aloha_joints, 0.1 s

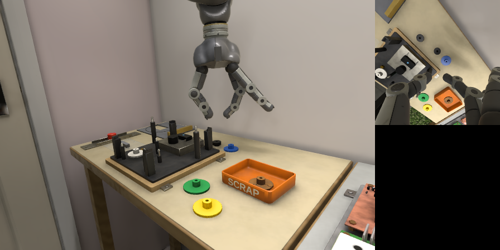R joints -24 41 -55 86 9 85 -1, 643 -122 917, -1 0 -100, 52 -86 0, 25, tips 0 -25 176, 30 123 159, 0 23 178, -30 120 162. Torso joints 625. Camera 138 -383 1028, 79 56 -25, 57 -82 -7
[-0.418, 0.711, -0.953, 1.497, 0.161, 1.484, -0.015, 0.17, 0.000, -0.025, 0.176, 0.030, 0.123, 0.159, 0.000, 0.023, 0.178, -0.030, 0.120, 0.162, 0.625]

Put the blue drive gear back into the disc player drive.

[-0.382, 0.825, -0.993, 1.454, 0.279, 1.478, 0.149, 0.17, 0.000, -0.025, 0.176, 0.030, 0.125, 0.156, 0.000, 0.023, 0.178, -0.030, 0.123, 0.158, 0.626]
